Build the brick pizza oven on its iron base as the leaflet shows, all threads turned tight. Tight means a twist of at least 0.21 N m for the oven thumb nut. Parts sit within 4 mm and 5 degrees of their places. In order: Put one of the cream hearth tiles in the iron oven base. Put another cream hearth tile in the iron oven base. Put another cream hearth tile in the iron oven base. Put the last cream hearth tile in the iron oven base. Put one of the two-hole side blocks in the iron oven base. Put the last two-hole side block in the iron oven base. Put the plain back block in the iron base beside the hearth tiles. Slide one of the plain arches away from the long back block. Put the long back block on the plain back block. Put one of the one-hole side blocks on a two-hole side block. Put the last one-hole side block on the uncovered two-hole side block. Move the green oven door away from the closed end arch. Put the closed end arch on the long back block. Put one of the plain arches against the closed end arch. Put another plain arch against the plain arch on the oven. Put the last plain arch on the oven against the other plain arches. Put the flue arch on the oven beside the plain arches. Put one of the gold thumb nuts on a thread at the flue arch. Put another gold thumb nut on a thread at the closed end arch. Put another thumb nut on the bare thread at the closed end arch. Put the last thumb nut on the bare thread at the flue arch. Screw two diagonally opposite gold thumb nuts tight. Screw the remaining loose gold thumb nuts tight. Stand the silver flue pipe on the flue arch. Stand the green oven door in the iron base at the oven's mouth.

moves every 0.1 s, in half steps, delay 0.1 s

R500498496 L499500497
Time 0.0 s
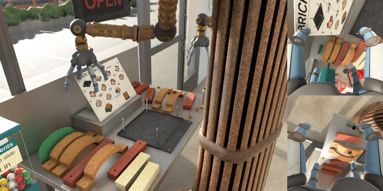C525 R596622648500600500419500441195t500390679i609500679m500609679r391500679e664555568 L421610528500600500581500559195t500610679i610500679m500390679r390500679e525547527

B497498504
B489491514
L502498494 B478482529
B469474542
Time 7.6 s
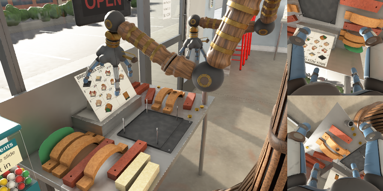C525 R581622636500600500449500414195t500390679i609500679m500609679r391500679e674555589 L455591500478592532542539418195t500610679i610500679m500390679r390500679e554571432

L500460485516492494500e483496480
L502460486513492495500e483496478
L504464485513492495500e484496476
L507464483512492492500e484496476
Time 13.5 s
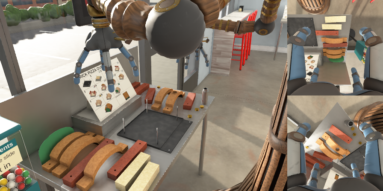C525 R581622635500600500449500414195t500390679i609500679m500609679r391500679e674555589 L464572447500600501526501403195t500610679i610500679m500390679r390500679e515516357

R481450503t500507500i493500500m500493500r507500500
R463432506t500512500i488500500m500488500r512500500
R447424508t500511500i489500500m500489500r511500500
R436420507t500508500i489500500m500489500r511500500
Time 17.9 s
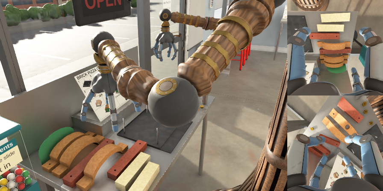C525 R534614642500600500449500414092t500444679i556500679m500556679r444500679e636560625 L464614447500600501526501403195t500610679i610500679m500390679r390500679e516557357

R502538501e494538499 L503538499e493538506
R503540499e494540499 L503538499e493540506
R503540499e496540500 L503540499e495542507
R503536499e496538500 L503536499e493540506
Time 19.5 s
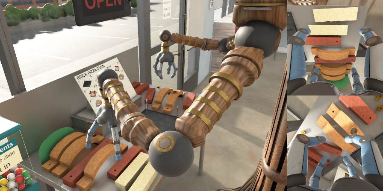C525 R534646642500600500449500414092t500444679i556500679m500556679r444500679e636593626 L464646447500600500526500403195t500610679i610500679m500390679r390500679e515590356

Le495500507
hold
hold
R492502503502508501500 L515502491t500496500i496500500m500504500r504500500e497482492
R483504508501518503500 L531506483t500490500i490500500m500510500r510500500e507472473
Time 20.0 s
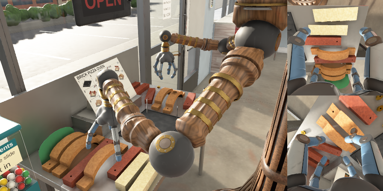C525 R534646642500600500449500414092t500444679i556500679m500556679r444500679e636593626 L464646447500600500526500403195t500610679i610500679m500390679r390500679e515590356

R484508511500528504500 L543518475499500502500t500489500i488500500m500512500r512500500e524490469
R488512508502534505500 L550530469501498503500t500491500i489500500m500511500r511500500e542512468
R489514506502534505500 L561542465503498503500t500493500i489500500m500511500r511500500
R491516507502534505500 L565550460501498503500t500495500i489500500m500511500r511500500
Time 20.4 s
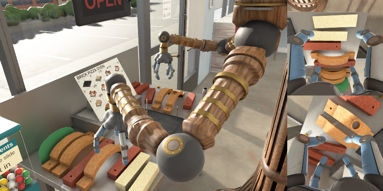C525 R530649644497600501431499428092t500444679i556500679m500556679r444500679e633596623 L473652441498600501527501404172t500597679i595500679m500405679r405500679e525589346

R491516505502536505500 L567556461501496503500t500494500i489500500m500511500r511500500
R491518505502536505500 L564560462503496503500t500493500i489500500m500511500r511500500
R491518505500534504500 L557562468t500492500i489500500m500511500r511500500e556498465
R494520504500534504500 L549560473501498503500t500492500i489500500m500511500r511500500e517458466
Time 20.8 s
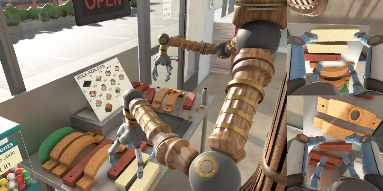C525 R527653646494600503414497450092t500444679i556500679m500556679r444500679e631600620 L488665433495600503529504404150t500588679i582500679m500418679r418500679e542593338

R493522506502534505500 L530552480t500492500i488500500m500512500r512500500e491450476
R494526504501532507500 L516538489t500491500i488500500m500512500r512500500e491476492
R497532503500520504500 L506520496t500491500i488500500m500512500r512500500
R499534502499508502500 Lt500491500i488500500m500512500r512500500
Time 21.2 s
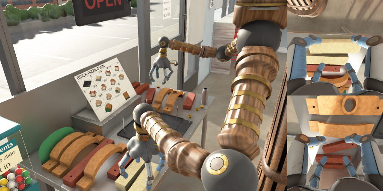C525 R525658647491600505404493473092t500444679i556500679m500556679r444500679e631605617 L493675429494600503530504405125t500577679i567500679m500433679r433500679e542587335

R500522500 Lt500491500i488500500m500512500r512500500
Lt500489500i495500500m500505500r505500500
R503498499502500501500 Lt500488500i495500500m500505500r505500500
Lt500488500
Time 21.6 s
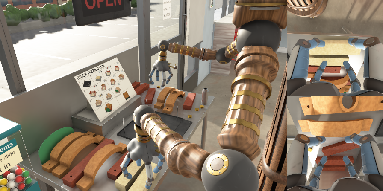C525 R525662647491599505404493474092t500444679i556500679m500556679r444500679e631606616 L493675429494600503530504405101t500565679i556500679m500444679r444500679e542587335

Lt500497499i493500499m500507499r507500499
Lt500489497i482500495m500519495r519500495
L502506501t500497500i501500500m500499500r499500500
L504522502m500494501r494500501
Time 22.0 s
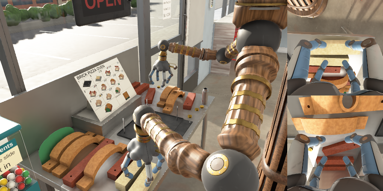C525 R525662647491599505404493474092t500444679i556500679m500556679r444500679e631606616 L493675429495600503530504405084t500556678i548500678m500452678r452500678e542587335

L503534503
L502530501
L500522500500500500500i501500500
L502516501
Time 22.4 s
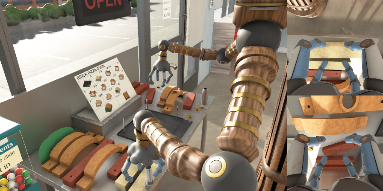C525 R525662647491599505404493474092t500444679i556500679m500556679r444500679e631606616 L493682430495600503530504405088t500554679i554500679m500447679r447500679e542590336

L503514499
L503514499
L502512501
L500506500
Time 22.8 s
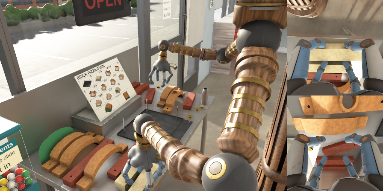C525 R525662647491599505404493474092t500444679i556500679m500556679r444500679e631606616 L493685430495600503529504405087t500554679i554500679m501448678r446500679e543591337

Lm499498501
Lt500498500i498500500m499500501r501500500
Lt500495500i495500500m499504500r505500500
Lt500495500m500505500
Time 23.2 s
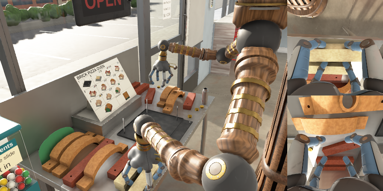C525 R525662647491599505404493474092t500444679i556500679m500556679r444500679e631606616 L493686430495600503529505405086t500553679i553500679m500447679r447500679e543592337

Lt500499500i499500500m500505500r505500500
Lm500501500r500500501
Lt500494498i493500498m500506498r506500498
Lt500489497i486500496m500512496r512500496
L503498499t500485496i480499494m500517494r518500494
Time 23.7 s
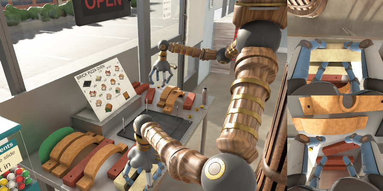C525 R525662647491599505404493474092t500444679i556500679m500556679r444500679e631606616 L493686430495600503530504405081t500551679i551500679m500451679r450500679e542592337

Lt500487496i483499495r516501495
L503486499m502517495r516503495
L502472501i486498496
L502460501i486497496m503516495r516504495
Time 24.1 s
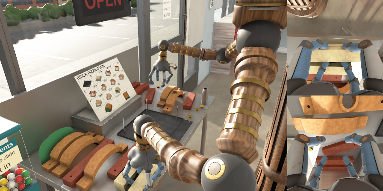C525 R525662647491599505404493474092t500444679i556500679m500556679r444500679e631606616 L493684430495600503530504405075t500548678i547502678m498453678r453498678e542591336

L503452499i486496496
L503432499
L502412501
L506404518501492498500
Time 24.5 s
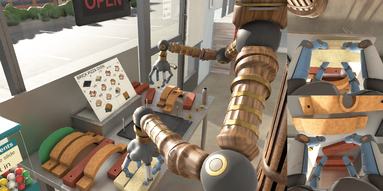C525 R525662647491599505404493474092t500444679i556500679m500556679r444500679e631606616 L493672430495600503530504405075t500548678i547502678m498453678r453498678e541585334

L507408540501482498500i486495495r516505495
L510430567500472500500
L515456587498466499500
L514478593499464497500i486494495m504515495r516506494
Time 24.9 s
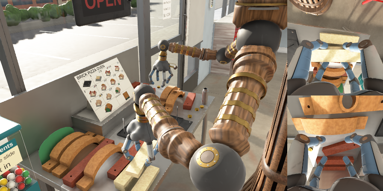C525 R525662647491599505404493474092t500444679i556500679m500556679r444500679e631606616 L495655440495600502545504411075t500548678i547501678m498453678r453498678e530588342

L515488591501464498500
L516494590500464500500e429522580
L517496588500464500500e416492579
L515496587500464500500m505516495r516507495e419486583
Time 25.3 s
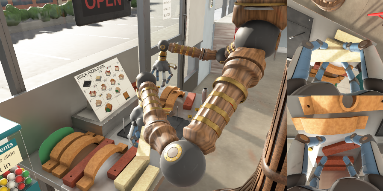C525 R525662647491599505404493474092t500444679i556500679m500556679r444500679e631606616 L497653458496600500566503425075t500548678i547501678m498453678r453499678e519595356

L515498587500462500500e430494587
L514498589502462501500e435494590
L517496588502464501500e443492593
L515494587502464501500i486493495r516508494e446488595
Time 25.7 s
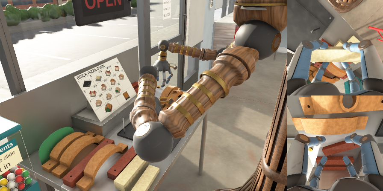C525 R525662647491599505404493474092t500444679i556500679m500556679r444500679e631606616 L500653481496600498586503450075t500548678i547501678m498453678r453499678e500592381

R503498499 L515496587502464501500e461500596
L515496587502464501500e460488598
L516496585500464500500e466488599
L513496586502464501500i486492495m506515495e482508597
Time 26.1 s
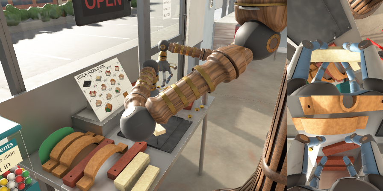C525 R525662647491599505404493474092t500444679i556500679m500556679r444500679e631606616 L503653498497600497596502472075t500548678i547501678m498453678r453499678e492591397

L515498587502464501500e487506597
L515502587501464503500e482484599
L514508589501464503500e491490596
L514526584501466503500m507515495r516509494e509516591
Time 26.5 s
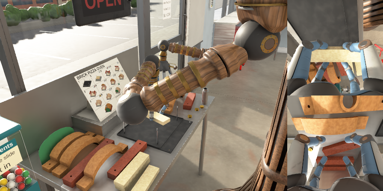C525 R525662647491599505404493474092t500444679i556500679m500556679r444500679e631606616 L506654520497600495600503504075t500548678i547501678m498453678r453499678e488590424

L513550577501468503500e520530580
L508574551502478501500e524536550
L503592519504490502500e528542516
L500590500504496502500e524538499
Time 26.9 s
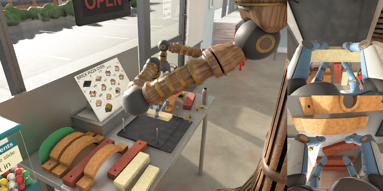C525 R525662648491599505404493474092t500444679i556500679m500556679r444500679e632606616 L508668535498600494597504524075t500548678i547501678m498453678r453499678e493598436

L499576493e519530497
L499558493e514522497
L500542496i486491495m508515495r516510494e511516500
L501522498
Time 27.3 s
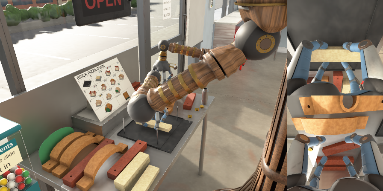C525 R525662647491599505404493474092t500444679i556500679m500556679r444500679e632606616 L508684535497600495597504526075t500548678i547501678m498453678r453499678e497603436

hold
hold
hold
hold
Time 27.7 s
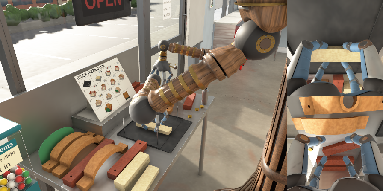C525 R525662647491599505404493474092t500444679i556500679m500556679r444500679e632606616 L508687535497600495597504525075t500548678i547501678m498453678r453499678e497604436

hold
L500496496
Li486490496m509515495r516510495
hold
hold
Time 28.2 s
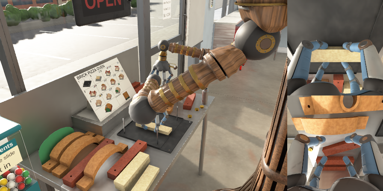C525 R525662647491599505404493474092t500444679i556500679m500556679r444500679e632606616 L508687535497600495597504525075t500548678i547501678m499453678r453499678e497604435

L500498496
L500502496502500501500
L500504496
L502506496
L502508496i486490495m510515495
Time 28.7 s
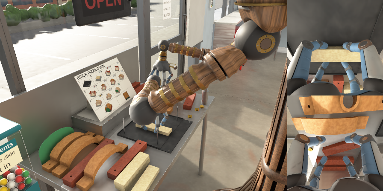C525 R525662647491599505404493474092t500444679i556500679m500556679r444500679e632606616 L508688535497600496597504525075t500548678i547501679m499453678r453499678e497604435

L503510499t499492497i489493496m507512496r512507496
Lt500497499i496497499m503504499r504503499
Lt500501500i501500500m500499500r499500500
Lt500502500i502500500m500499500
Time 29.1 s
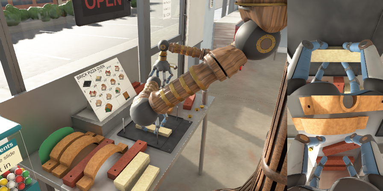C525 R525662647491599505404493474092t500444679i556500679m500556679r444500679e631606616 L508690535497600496597504525076t500548678i547501678m498452678r452498678e498605435

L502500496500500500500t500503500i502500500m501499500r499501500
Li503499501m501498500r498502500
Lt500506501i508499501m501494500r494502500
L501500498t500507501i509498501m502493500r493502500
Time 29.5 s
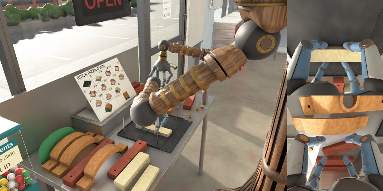C525 R525662647491599505404493474092t500444679i556500679m500556679r444500679e631606616 L508689535497600496597504525083t500551678i549501678m498449678r448499678e498605434

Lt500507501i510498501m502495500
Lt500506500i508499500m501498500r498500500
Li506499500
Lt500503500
